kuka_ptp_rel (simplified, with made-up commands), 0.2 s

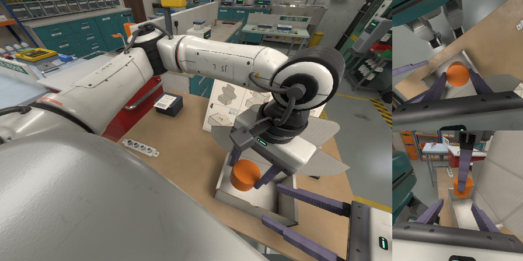R joints 5 39 -10 135 -91 77 -36, 318 -57 141, 5 86 -50, 99 -9 -5, 88. L joints 96 21 -84 115 -81 95 -98, 337 35 168, 0 0 -100, 23 97 0, 69. Torso joints 338. Base. Head 37 48. Camera 133 47 506, 53 40 -74, 60 -80 0

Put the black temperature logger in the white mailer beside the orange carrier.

R: PTP_REL {A1 8.90, A2 4.94, A3 0.56, A4 -3.49, A5 3.17, A6 7.21, A7 8.93}
L: PTP_REL {A1 0.71, A2 -0.83, A3 -1.57, A4 -1.69, A5 -0.10, A6 -1.25, A7 7.78}
L: GRIP(59.8)
